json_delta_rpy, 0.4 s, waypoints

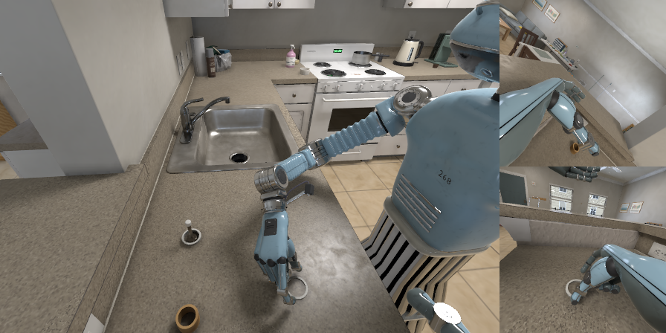R 468 150 30, -45 26 -86, 41 91 6, 33, tips 17 49 128, 17 129 128, 7 69 81, -9 63 72, -20 61 62. L 484 357 328, 49 -86 -16, -87 -50 5, 108, tips 16 -23 126, 25 -155 127, 7 -155 127, -11 -156 122, -28 -156 103. Camera 595 399 557, -7 -79 -60, -100 9 0

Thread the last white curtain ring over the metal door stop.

{"right": {"position": {"x": -5.4, "y": 3.1, "z": -20.1}, "grip": 0.31, "thumb": {"thumb_x": -1.0, "thumb_y": 0.0, "thumb_z": -0.1}, "index": {"index_x": 0.0, "index_y": 0.2, "index_z": 0.0}, "middle": {"middle_x": 0.6, "middle_y": -0.2, "middle_z": 0.3}, "ring": {"ring_x": -0.1, "ring_y": 0.1, "ring_z": -0.1}, "little": {"little_x": 0.4, "little_y": -0.1, "little_z": 0.1}}, "left": {"position": {"x": -0.2, "y": 0.0, "z": 0.1}}}
